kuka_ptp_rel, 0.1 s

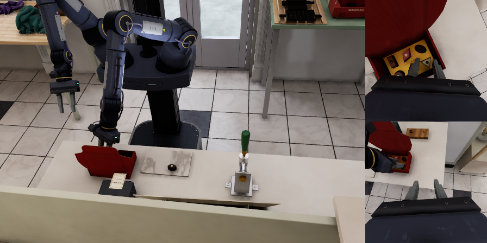R joints 5 19 -11 136 162 15 -14, 438 -243 941, 63 14 -77, 21 -98 -1, 40. L joints -47 75 -33 87 67 13 122, 556 -72 811, 40 -22 -89, -49 -87 0, 33. Torso joints 547. Base. Camera 1373 472 1835, -70 -17 -69, -16 98 -7

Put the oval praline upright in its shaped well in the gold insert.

L: PTP_REL {A1 -0.95, A2 -2.84, A3 0.01, A4 3.35, A5 0.09, A6 -0.72, A7 -0.57}
L: GRIP(48.0)
